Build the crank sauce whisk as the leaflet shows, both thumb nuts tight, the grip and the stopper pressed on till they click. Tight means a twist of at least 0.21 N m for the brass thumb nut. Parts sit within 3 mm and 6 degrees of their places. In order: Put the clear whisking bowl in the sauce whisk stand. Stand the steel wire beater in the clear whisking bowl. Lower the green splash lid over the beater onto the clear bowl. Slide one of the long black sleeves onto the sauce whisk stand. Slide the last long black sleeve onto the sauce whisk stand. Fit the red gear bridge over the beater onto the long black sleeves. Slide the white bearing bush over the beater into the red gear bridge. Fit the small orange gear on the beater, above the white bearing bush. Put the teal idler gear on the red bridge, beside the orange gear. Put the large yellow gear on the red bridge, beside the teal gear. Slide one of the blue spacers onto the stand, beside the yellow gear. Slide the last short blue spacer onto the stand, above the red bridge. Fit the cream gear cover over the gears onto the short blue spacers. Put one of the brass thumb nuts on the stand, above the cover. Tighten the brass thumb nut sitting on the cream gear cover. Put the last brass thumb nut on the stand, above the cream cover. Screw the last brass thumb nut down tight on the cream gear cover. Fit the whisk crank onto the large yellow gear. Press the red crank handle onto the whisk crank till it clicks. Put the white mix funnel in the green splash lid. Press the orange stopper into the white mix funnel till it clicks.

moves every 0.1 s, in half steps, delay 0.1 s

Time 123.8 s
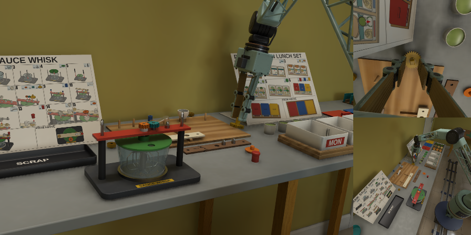C515 R565593605483598491546499411034e591458508

R500510500
hold
hold
hold
R500500500500500500466
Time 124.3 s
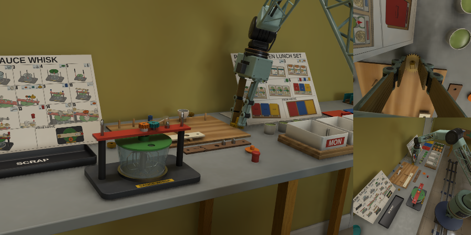C515 R565596605483598492545500411034e591459508

hold
hold
hold
hold
hold
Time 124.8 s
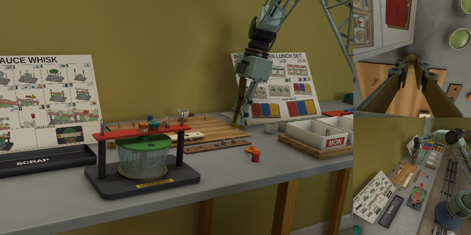C515 R565596605483598492545500411017e591459508

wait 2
R500476500
R500450498
R500424498
R500418500
R500412500
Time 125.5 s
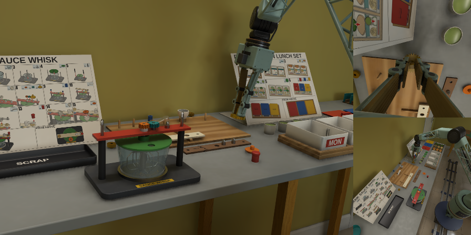C515 R565585605483598492545501411017e591455505

R499414496
R486422477
R471432452500502498500
R451450420501504496500
R439466398500504494500
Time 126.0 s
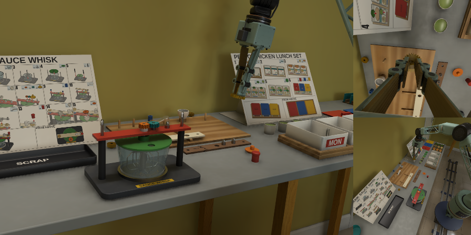C515 R561565598483598493544501410017e591445496

R432476387500504494500
R432478385499504494500
R434478385497504495500
R434478387497504497500
R434478387497504497500
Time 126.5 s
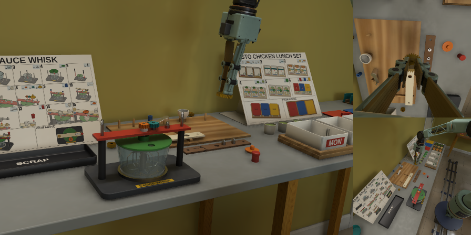C515 R544559569488599497540502408017e582426472

R432478387499504496500
R432478385499504494500
R432478385497506495500
R432478387497506497500
R432478387497504497500
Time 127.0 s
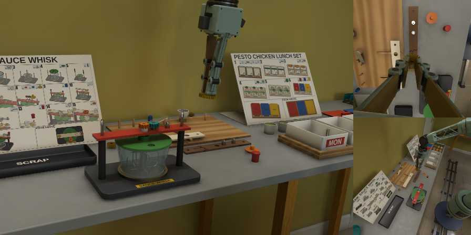C515 R527554539493600499535502406017e576413448

R432478387497504497500
R432480385497504497500
R432484385497504497500
R432488387497504497500
R435500390495506497500
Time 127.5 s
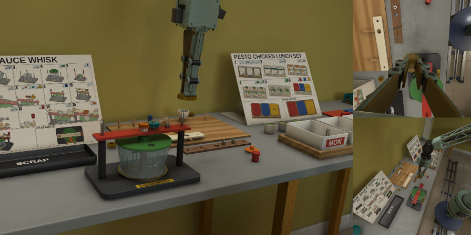C515 R508549507498600502531502405017e572405424

R440510400495504497500
R458528430496502499500
R476538463
R491530490
hold
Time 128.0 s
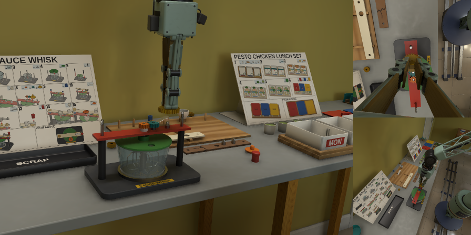C515 R499554491500600501529501404017e568405419

R500500502
hold
R500504500
R498518500501500498500
R498532500
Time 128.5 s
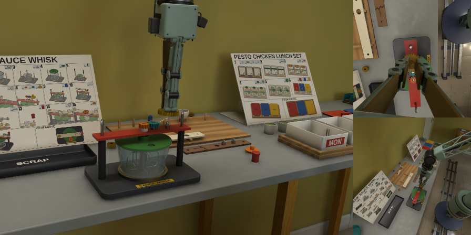C515 R499556491499600500529500404017e567405420

R498534500
R500524500
R500516500
R500514500
R500508500
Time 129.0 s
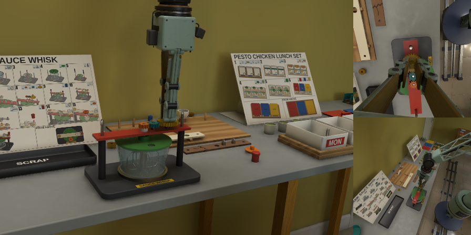C515 R499562491500600500529500404017e564407423

R500504500
hold
hold
R500504500500500500510
R500504500500500500508
hold
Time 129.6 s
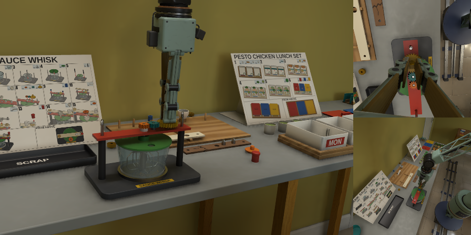C515 R499563491500600501529501404017e564407423

R500502500
hold
hold
R500490500
R500480500
R502482500
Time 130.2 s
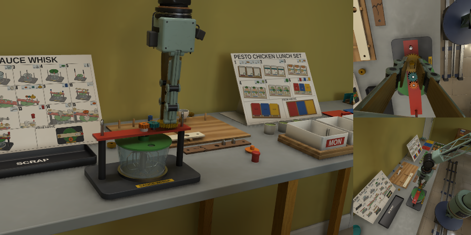C515 R499562491500600501529501404025e564407423

R500494500
hold
hold
R500478500500500500509
R499454504500498500500
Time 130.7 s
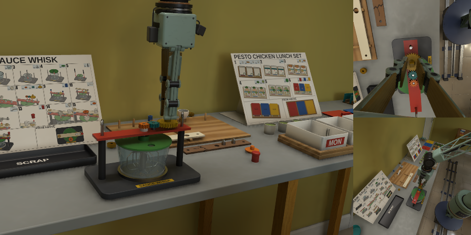C515 R499560491500600501529501404025e565406422

R497442521500490500500
R493454547500480498500
R487482582501466496500
R484508609503454495500
R482530624503448495500
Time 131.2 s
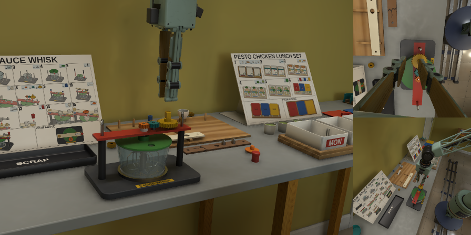C515 R497549500500600501542501409034e566406423

R482538626503448495500
R482542626505448497500
R482544626508448498500
R484544624508448498500
R482544624510448500500
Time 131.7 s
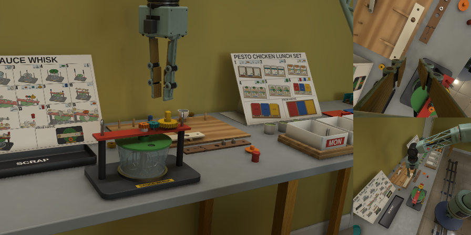C515 R493558532503600502578499438034e554419447

R482546624510448500500
R482544624511446501500
R482544626511446501500
R484544626511448501500
R482544626511448501500
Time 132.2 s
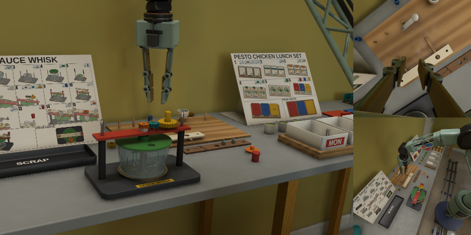C515 R488569563502600507598499481034e546435468

R482546626511448501500
R482544624511448503500
R482544624512448505500
R484544617510452506500
R485544603509458504500
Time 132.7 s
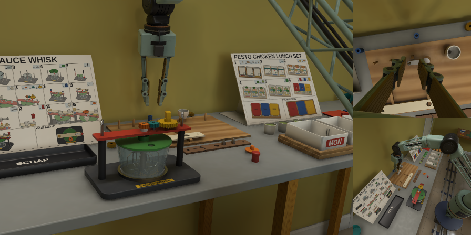C515 R483579595498599511596499527034e541456490

R489544573509470504500
R494540541509482504500
R498522517
R500510506
R500500502502500501500
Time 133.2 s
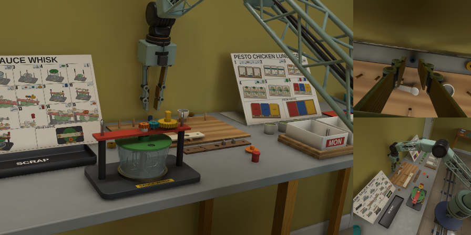C515 R481588611493599513587500549034e540470501

R500500500
hold
hold
hold
R500514500
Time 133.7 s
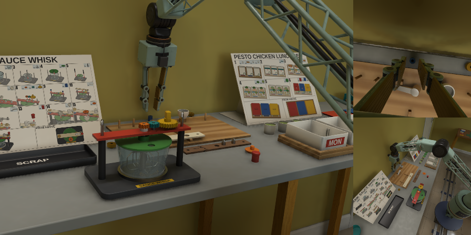C515 R481588611492599514587500549034e541470500

R500526500
R500538502
R502538500
R502532500
R500522500
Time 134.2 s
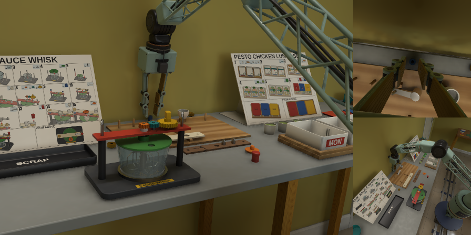C515 R481595611493599513587500549034e540472502

R500510500
R500504500
hold
hold
R500500500500500500466
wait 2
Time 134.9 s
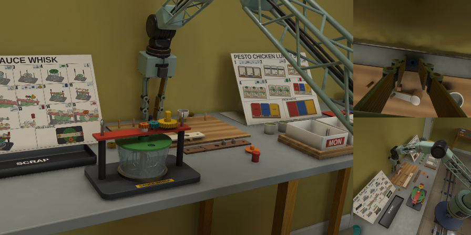C515 R481598611492599514587500549034e540473502

hold
hold
hold
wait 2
R500472500
R500442498
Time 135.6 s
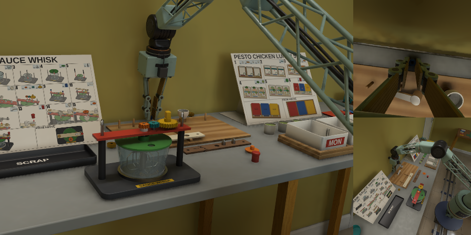C515 R481598611492599514587500549017e540473502

R503424489500496500500
R505434478500492500500
R513452451500482500500
R518460425500470498500
R525462401498460499500
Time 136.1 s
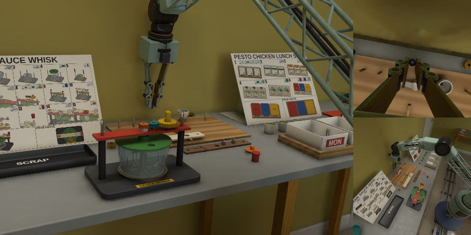C515 R482583606491599514584500555017e543462496

R527460386496456499500
R529458379496454499500
R529458379495452497500
R527458378493452496500
R527458378493452496500
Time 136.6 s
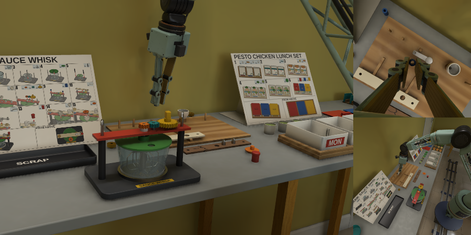C515 R489574578486598512556498583017e553437475

R527460380493452496500
R529460379493452498500
R529460379493452498500
R529458379493452498500
R527458380493452496500
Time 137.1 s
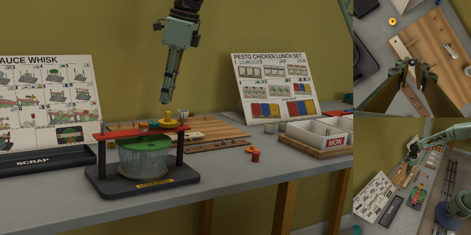C515 R497563546484598506517497599017e562420454

R527460380493452496500
R527460380493452496500
R527460380493452498500
R528464384493454498500
R527472392495456497500
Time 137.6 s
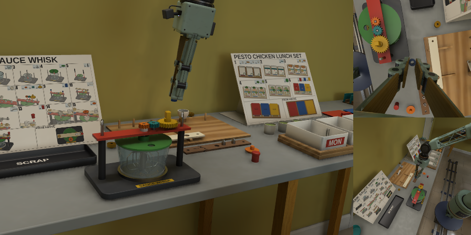C515 R505553515484599499475497597017e573407431

R519488419495466497500
R510506448493480498500
R502512477493490498500
hold
hold
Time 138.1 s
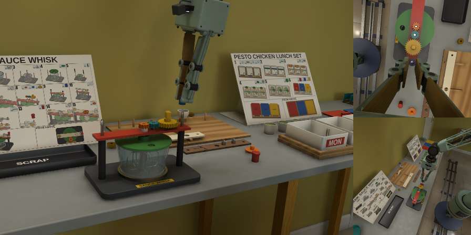C515 R509550496486599494451499587017e578403420

hold
R502518501
R505534503
R503540503
R500528500
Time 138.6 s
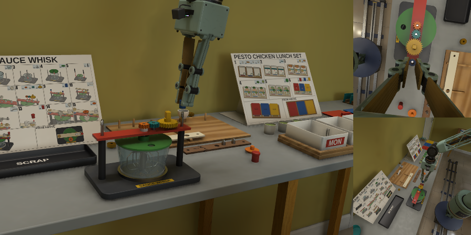C515 R509554497487599493451500587017e576404423

R500514500500500500500
R500504500
hold
hold
R500524500
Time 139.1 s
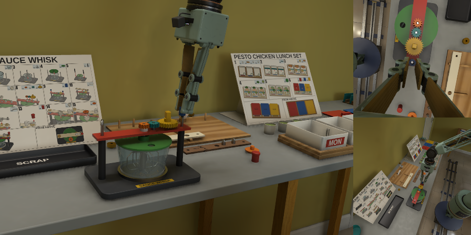C515 R509558497487599492451500587017e575405425

R500544500
R498546500
R500526498
R500512500
hold
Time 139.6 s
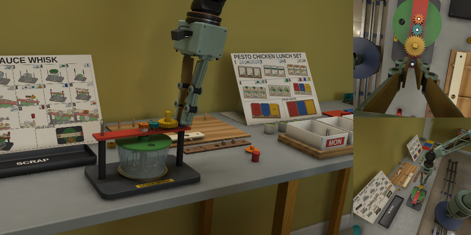C515 R510566497487599492451500587017e572407429

hold
R500504500500500500510
R500504500500500500508
hold
hold
hold
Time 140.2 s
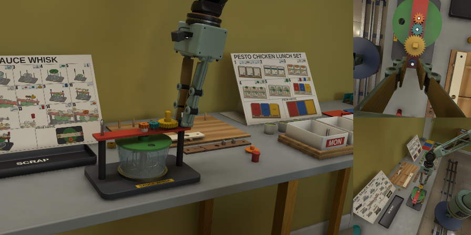C515 R510566497487599492451500587026e572407429

hold
hold
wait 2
R500482500500500500509
R500462500
R500442498
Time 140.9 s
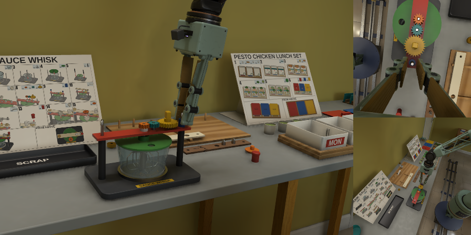C515 R509564497486599492451500587025e572406428

R497434503500502500500
R483428523499504502500
R464430546499508502500
R441446577497512503500
R424462593495516505500
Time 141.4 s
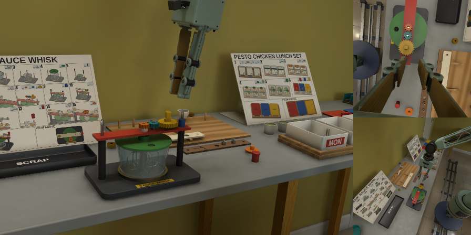C515 R505546503485599493455499589034e576404423

R416474608496518507500
R413474606496518509500
R415472606499518511500
R416474608500518510500
R416472608501520512500
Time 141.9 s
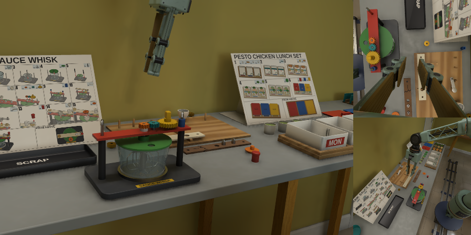C515 R483538529480598491469502595034e564414442

R415472606501520512500
R416472608503520512500
R416474608503520512500
R416474608503520512500
R414476608503520514500
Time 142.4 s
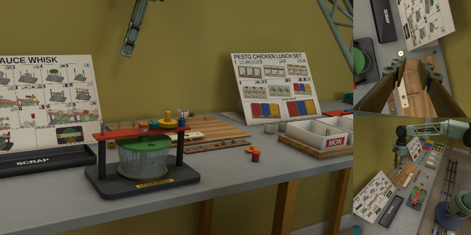C515 R462530556473596494485502599034e551429462

R414482608503518514500
R417496605503518514500
R431524587503516512500
R451550560504512509500
R475574531
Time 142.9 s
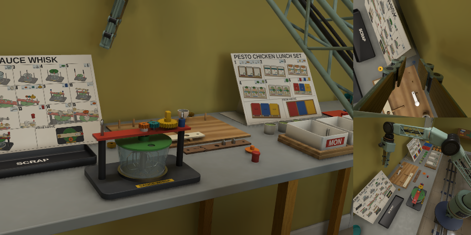C515 R443529580467594498499502600034e537452482

R491590513
R499598504503502505500
R502600501
R502598500
R502598500
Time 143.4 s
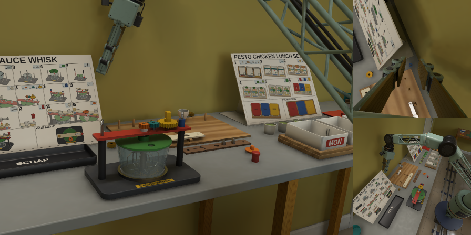C515 R440552583464593500501501600034e535456486

R500598502
R500598502
R500596500
R502594500
R502582500
